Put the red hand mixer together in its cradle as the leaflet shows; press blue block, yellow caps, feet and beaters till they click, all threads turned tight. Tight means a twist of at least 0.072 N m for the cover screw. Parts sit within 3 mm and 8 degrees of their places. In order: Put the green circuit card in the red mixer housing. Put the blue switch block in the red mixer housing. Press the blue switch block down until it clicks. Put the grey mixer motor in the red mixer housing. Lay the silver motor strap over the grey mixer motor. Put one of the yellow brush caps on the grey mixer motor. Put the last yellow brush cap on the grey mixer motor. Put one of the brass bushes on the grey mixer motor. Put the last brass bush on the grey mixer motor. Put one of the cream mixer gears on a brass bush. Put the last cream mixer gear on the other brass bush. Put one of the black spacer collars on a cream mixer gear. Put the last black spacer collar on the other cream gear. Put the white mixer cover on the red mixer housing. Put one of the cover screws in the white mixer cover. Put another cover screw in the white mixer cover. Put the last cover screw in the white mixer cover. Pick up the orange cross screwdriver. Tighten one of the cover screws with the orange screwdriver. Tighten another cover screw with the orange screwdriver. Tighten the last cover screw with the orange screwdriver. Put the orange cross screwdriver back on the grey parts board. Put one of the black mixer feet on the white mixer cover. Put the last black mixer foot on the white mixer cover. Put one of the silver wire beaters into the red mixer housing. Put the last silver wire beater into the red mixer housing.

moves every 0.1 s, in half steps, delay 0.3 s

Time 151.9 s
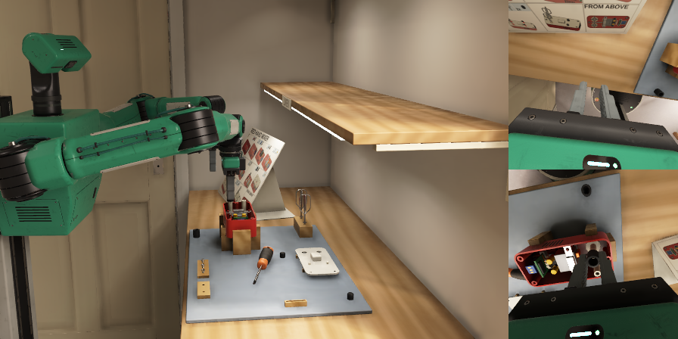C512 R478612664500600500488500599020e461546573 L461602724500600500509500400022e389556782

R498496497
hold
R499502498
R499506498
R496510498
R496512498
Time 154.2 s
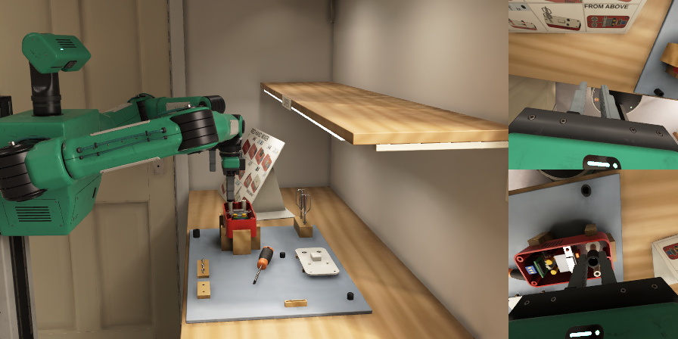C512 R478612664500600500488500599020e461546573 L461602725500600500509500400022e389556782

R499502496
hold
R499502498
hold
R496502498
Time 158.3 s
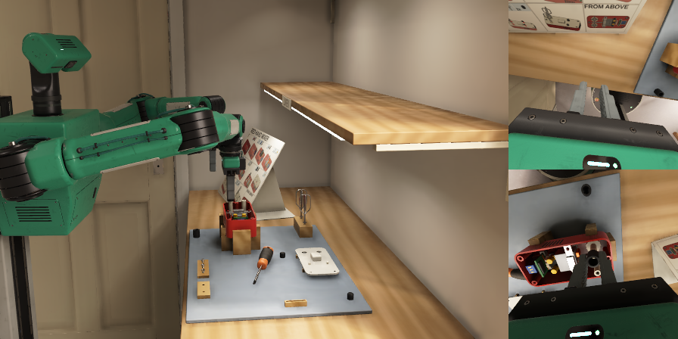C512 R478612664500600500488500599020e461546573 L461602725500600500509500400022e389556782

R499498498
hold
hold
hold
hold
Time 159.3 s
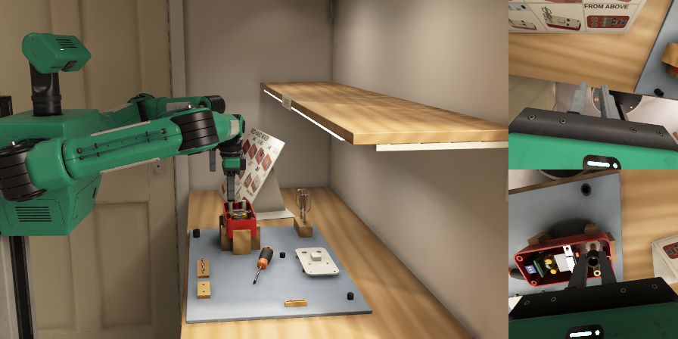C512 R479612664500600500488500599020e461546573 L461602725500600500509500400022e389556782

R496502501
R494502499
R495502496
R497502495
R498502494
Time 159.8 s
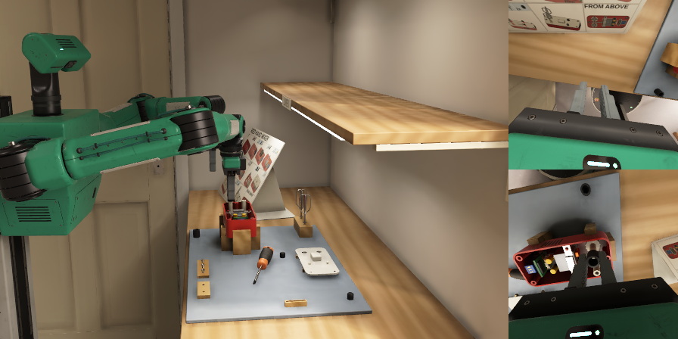C512 R478612664500600500488500599020e461546573 L461602725500600500509500400022e389556782

R501502494
R500502497
R497502500
hold
hold
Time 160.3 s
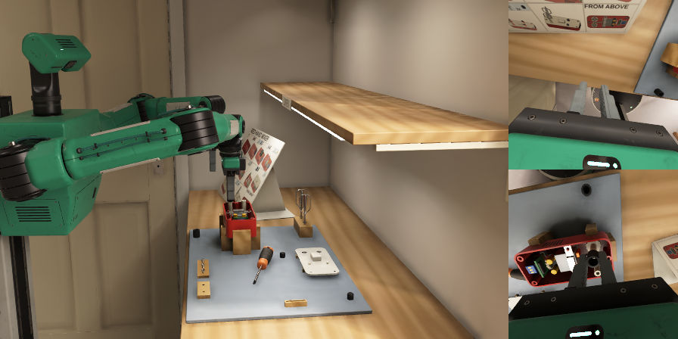C512 R479612664500600501488499599020e461546572 L461602725500600500509500400022e389556782

hold
R499504498
R499508498
R499514498
R498518497
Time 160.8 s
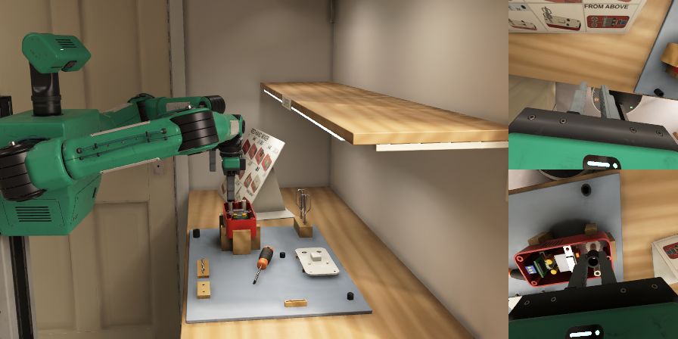C512 R478612664500600500488500599020e461546573 L461602724500600500509500400022e389556782

R499498498
hold
hold
hold
hold
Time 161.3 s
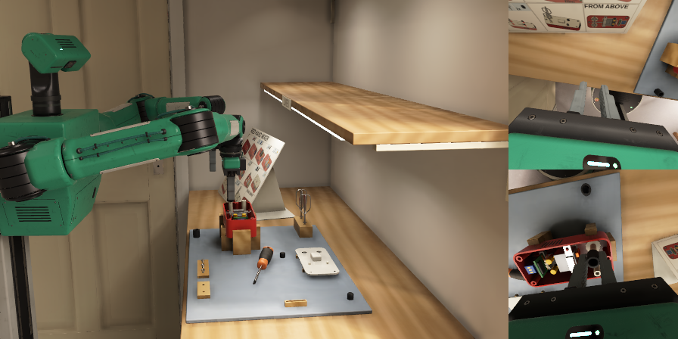C512 R479612664500600500488500599020e461546573 L461602725500600500509500400022e389556782

hold
R498498497
R496496498
R494494499
R494496499
R496500498
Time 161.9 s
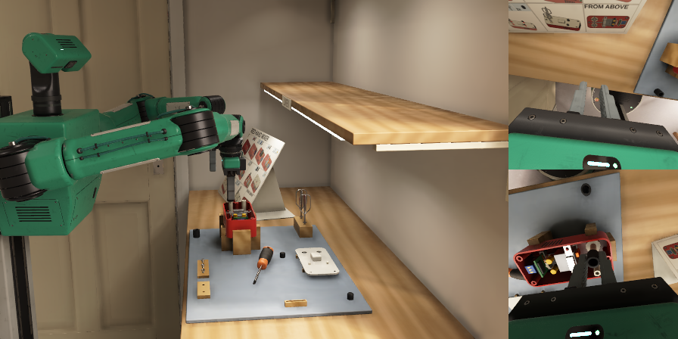C512 R478612664500600500488500599020e461546573 L461602725500600500509500400022e389556782

R496506498
R498510497
R498512497
R499498498
hold
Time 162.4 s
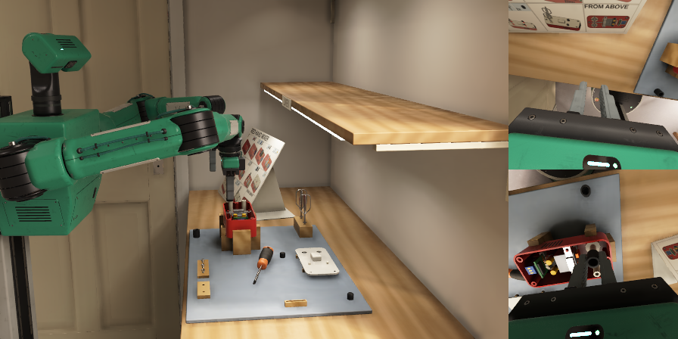C512 R478612664501600501488500599020e461546573 L461601724500600500509500400022e389556782

hold
R496498498
hold
hold
hold
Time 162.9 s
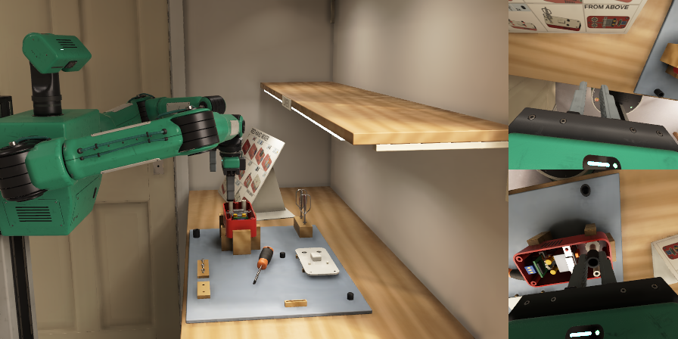C512 R478612664500600500488500599020e461546573 L461602725500600500509500400022e389556782

R498498497
R498496497
R498496494
hold
R498500497
R499504498
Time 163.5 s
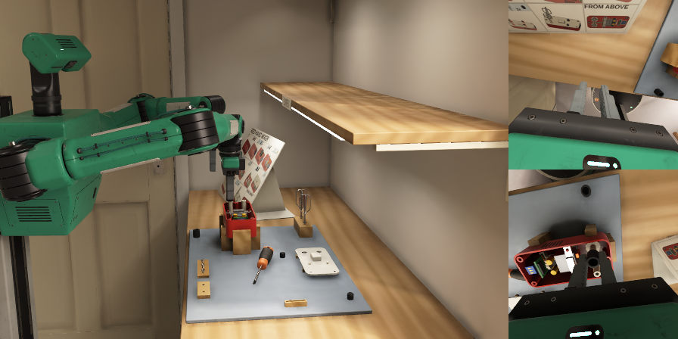C512 R478612664500600500488500599020e461546572 L461602725500600500509500400022e389556782

R499508498
R498510497
R499498498
R499498498
hold
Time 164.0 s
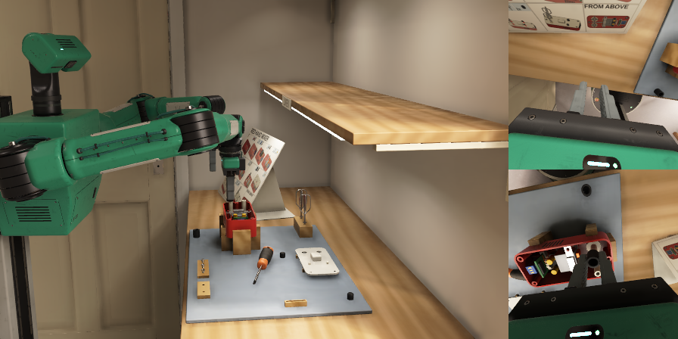C512 R478612664500600501488500599020e461546572 L461601724500600500509500400022e389556782

hold
hold
hold
R496494498
R496488498499500498500
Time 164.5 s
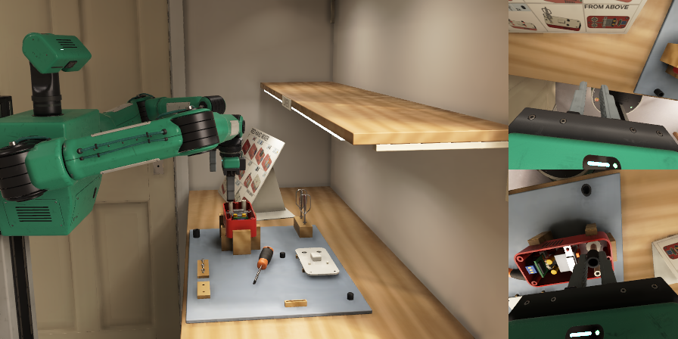C512 R478612664500600500488500599020e461546572 L461602725500600500509500400022e389556782

R499476498500500493500
R500470500500500486500
R499476498501500487500
hold
hold
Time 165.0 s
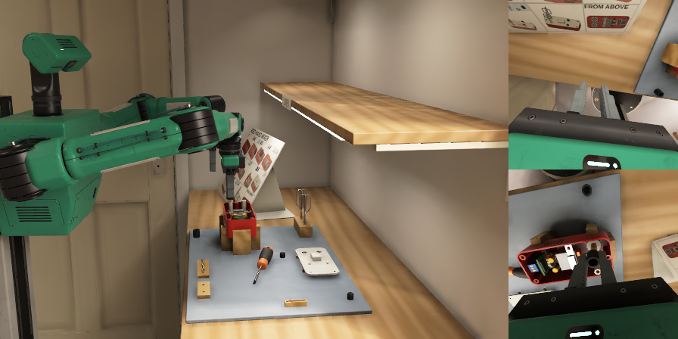C512 R478609664504600500488500599020e461543572 L461602725500600500509500400022e389556782

R499500498
hold
R496502498
R496506498
R499510498
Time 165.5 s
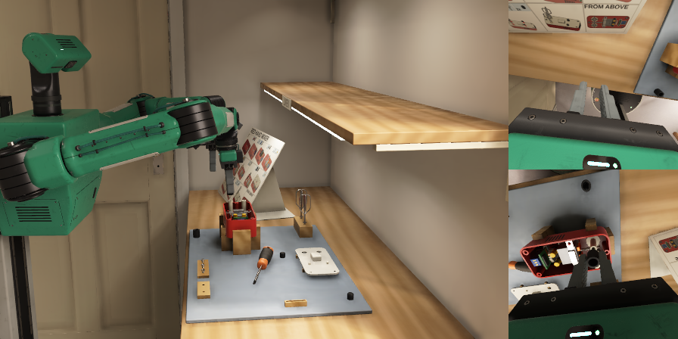C512 R478607664508600500488501599020e460542572 L461602725500600500509500400022e389556782

R499510498
R497510500
R496508498
R496508498
R499508498
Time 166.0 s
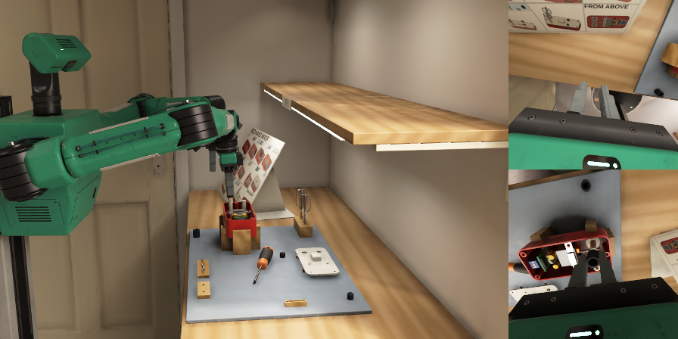C512 R478609664508600500488501599020e461543572 L461602725500600500509500400022e389556782

R499506498
R499504498
R500502497
R500504497
R499506498
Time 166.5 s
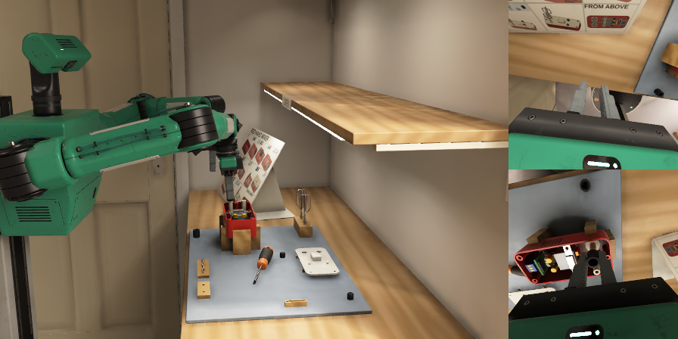C512 R478612664508600500488501599020e461545573 L461602725500600500509500400022e389556782

R499498498
hold
hold
hold
hold
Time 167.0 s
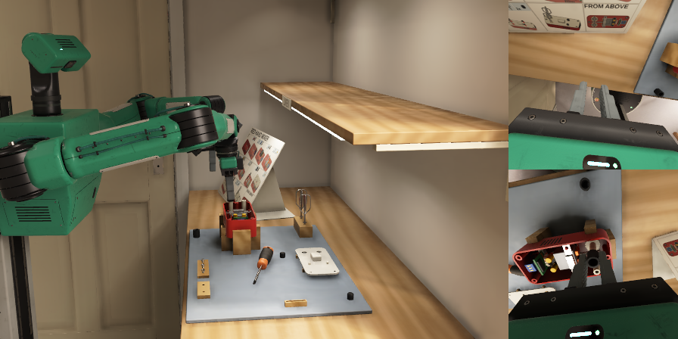C512 R479612664508600500487501599020e461545573 L461602725500600500509500400022e389556782

hold
R498496497
R498494497
R496494498
hold
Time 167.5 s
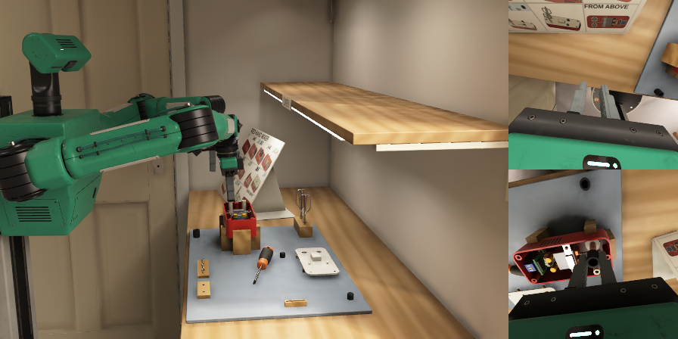C512 R479612664508600500488501599020e461545573 L461602725500600500509500400022e389556782

R496498498
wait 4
R499500498
R499504498
R498508497
R498510497
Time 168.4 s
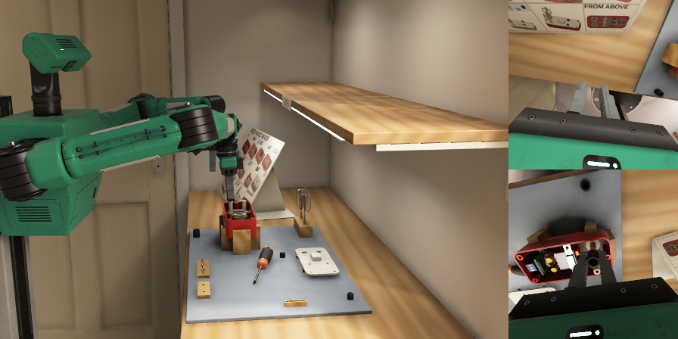C512 R478612664508600500488501599020e461544573 L461602725500600500509500400022e389556782

R498508497
R499508498
R499510498
R499510498
R498508497
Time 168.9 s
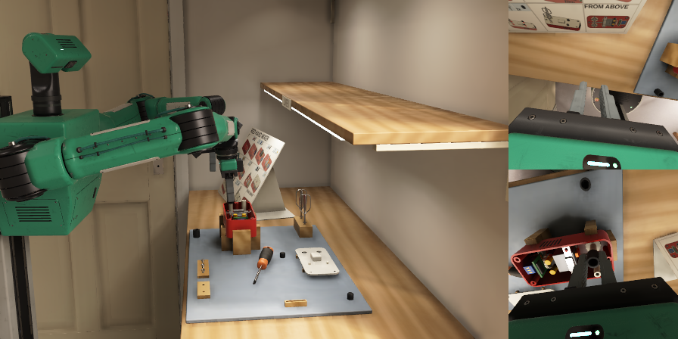C512 R478614664508600500488501599020e461546573 L461602725500600500509500400022e389556782

R496508498
R497508500
R499508498
R499508498
R498508497
